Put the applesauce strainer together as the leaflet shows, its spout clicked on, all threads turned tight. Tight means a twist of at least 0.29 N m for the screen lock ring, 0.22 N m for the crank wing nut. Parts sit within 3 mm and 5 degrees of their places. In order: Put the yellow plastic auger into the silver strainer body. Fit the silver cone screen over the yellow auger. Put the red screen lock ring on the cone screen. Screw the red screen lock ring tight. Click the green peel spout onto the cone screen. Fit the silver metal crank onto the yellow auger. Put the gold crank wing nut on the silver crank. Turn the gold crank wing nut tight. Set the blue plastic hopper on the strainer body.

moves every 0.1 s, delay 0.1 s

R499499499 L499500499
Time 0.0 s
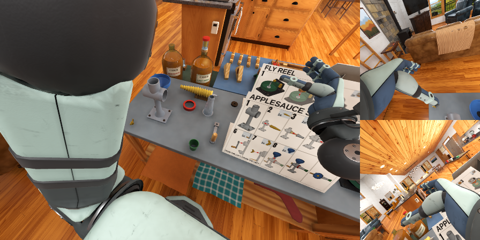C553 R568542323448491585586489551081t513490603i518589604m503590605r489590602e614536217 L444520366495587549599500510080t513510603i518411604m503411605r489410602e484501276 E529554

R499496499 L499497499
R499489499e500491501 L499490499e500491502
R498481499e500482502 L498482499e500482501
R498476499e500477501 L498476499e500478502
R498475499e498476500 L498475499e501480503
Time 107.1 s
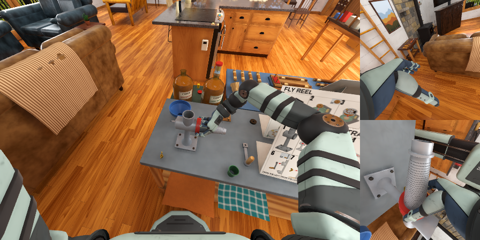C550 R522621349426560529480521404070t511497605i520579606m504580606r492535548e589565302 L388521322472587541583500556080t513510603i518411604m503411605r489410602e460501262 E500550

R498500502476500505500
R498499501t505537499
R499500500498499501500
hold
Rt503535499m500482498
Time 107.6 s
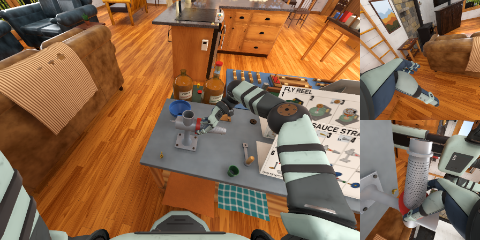C550 R522621349422562511479491403070t512497605i520579606m505580606r492536547e570563310 L388521322472587541583500556080t513510603i518411604m503411605r489410602e460501262 E500550

hold
Rt502518502i499490501m500491500
R501500499t501500500i500500501m500500501
R502499498505500500500t500499500i500501500m500501500
R503499496512500498500
R503500494519500496500i500499500m501500500e540501486
R503500494527500494500t500499500i500501500e553506478
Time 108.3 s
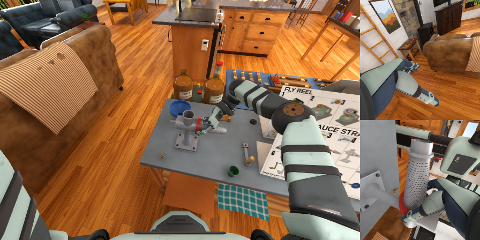C550 R523621349423561516479500402075t512495605i520582606m504583606r492536547e575562308 L388521322472587541583500556080t513510603i518411604m503411605r489410602e461501262 E500550

R502499495532500493500t500498499i500505500m500504500e550507475
R501499495535500492500t500496499i500506499m500507500r500499504
R499501495541500491500i500505499r500498505
R498503495546500490500r500498505
R498504495550500489500m500501499r500499504
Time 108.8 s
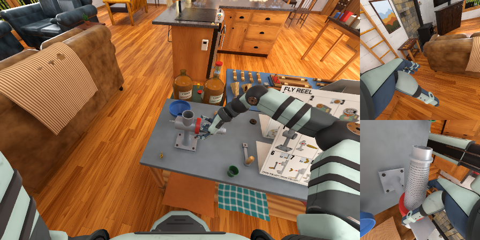C550 R523621348430550551484559421081t513491604i520588605m505589606r492535550e600566295 L388521322472587541583500556080t513510603i518411604m503411605r489410602e460501262 E500550

R499505496552500489500t500499500r500500503
R499505496548500490500r500500502
R499505497542500491500e511530483
R500505498538500492500r500500501
R500505499534501492500
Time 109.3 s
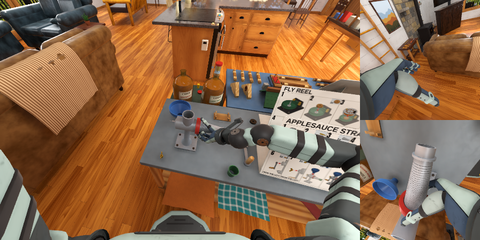C550 R522622347435502576498600496081t513490603i520589604m505590605r492534555e611575283 L388521322472587541583500556080t513510603i518411604m503411605r489410602e460501262 E500550

R501505499530501493500
R500506499529500493500
R499505501532500492500
R498505503538500492500e477547502
R498504502534501493500e477540502
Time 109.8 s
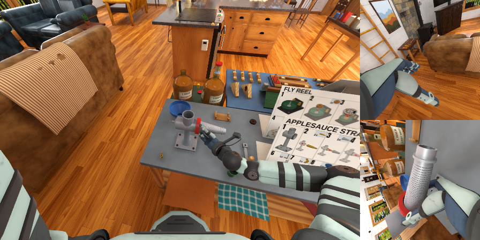C550 R523622348434467567510585551081t513490603i520589604m505590605r492534555e609594278 L388521322472587541583500556080t513510603i518411604m503411605r489410602e460501262 E500550

R498502499519501495500e486521501
hold
R499499499
hold
R498499500t500503501i500497501m500496500
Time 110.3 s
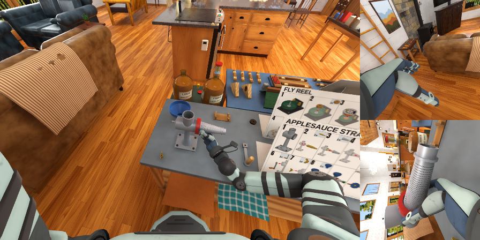C550 R523623348432453556516565575081t513490603i520589604m505590605r492534556e604604279 L388521322472587541583500556080t513510603i518411604m503411605r489410602e460501262 E500550

R496499500t500504501i500495501m500494500
R496499501t500505501m500494500
R497498500499500501500t500505500i500496500m500494500
R498498499495500502500t500504500i500496500
R499498498488500503500t500509502i499497501m500496501r500500499
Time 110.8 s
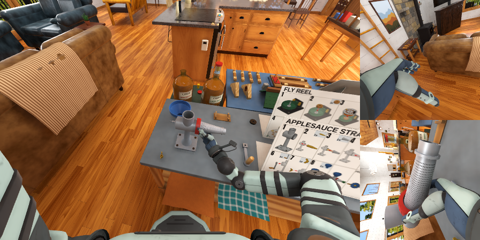C550 R522623349432453556516565574075t513495604i520583606m505583605r492534556e603604279 L388521322472587541583500556080t513510603i518411604m503411605r489410602e460501262 E500550

R499498498481499504500t501523502i499491502m500489500r500500498
R498497498474499506500t502534500i499485502m500484499r500500497
R498497498471500506500t503538498i499483501m500482498
R498497499470500506500t503538498m499482498r500500498
R498496500471500506500r500500498
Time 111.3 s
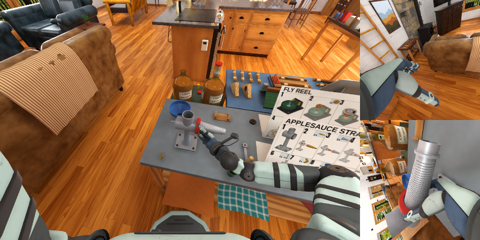C550 R521622348435471570508589545070t512498605i520581606m506581605r492534553e609592280 L388521322472587541583500556080t513510603i518411604m503411605r489410602e460501262 E500550

R499496500470500506500m499482499r500500498
R499496500466499507500t503536498r500500498
R499495501462500508500
R499495501460501508500r500500498e487476518
R499496502459500509500e486483517
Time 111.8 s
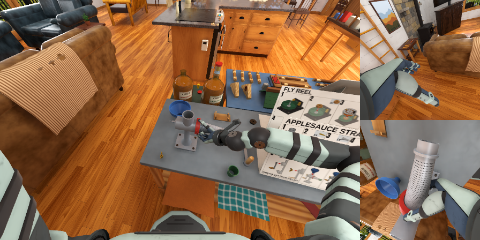C550 R521622348435507576497599488070t512498605i520580606m505581605r492534550e609573285 L388521322472587541583500556080t513510603i518411604m503411605r489410602e460501262 E500550

R499496502459500509500e483487519
R499496502459500509500t504537498r500501499e477491521
R499497503459500509500e473496525
R499498503459500509500
R499499502460500509500
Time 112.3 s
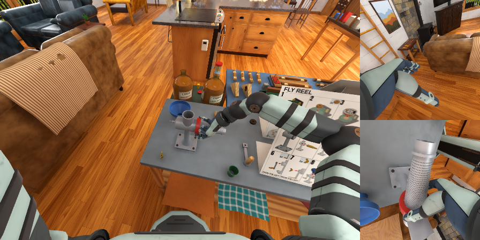C550 R522622349431548554484563424070t512498605i520581606m505582605r492535548e600567295 L388521322472587541583500556080t513510603i518411604m503411605r489410602e460501262 E500550

R499500501462500509500t505538498i499483501m500480498r500501499
R498501501465500508500
R498500502469500507500e442494522
R498498502481500504500m500482498
R499499500493500502500
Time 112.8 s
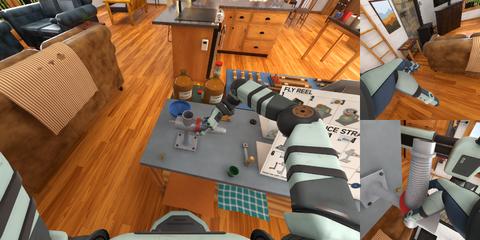C550 R522621349423561515479498402070t512498605i520580606m505581605r492536547e574563308 L388521322472587541583500556080t513510603i518411604m503411605r489410602e460501262 E500550

hold
hold
R500499498500500500500t502523501i499490501m500488500
R501499498501500499500t500504500i500498500m500498500
R502498497508501498500t500499500i500501500m500501500
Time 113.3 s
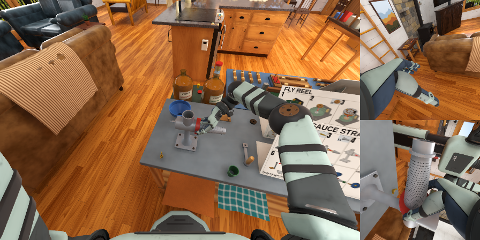C550 R522621349422561511480492402071t513498605i520580606m505581605r492536547e571563309 L388521322472587541583500556080t513510603i518411604m503411605r489410602e460501262 E500550

R503499495516501497500
R504500494524500495500i500500501m500501500e544503482
R503500494530500493500t499500500i500501500e551504475
R501498495534500492500t500498499i500503499m500504500
R500500495539500491500t500495499i500504499m500506500r500499503
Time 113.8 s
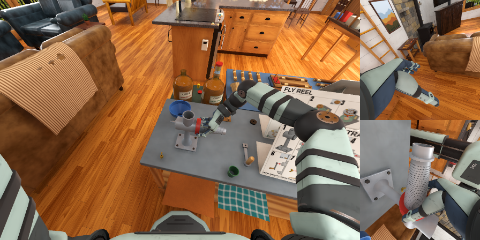C550 R523622348426559532480526406076t513495605i520583606m505583605r492536547e589564302 L388521322472587541583500556080t513510603i518411604m503411605r489410602e460501261 E500550

R498502495546500490500t500495499i500507498r500499504
R498504495551500489500r500500505
R499505495553500489500r500499505
R499505496549500490500r500499504
R499505497543500490500i500501500e512529484
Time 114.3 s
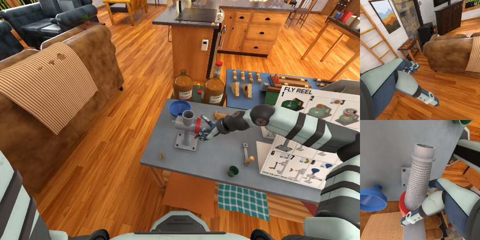C550 R523621348434525571491591460081t513490603i520588605m505589605r492535553e608567287 L388521322472587541583500556080t513510603i518411604m503411605r489410602e460501262 E500550

R499505498539500491500e508535485
R500506499535500492500r500500501
R501506499531501493500
R500505499529500493500
R500505500531500493500
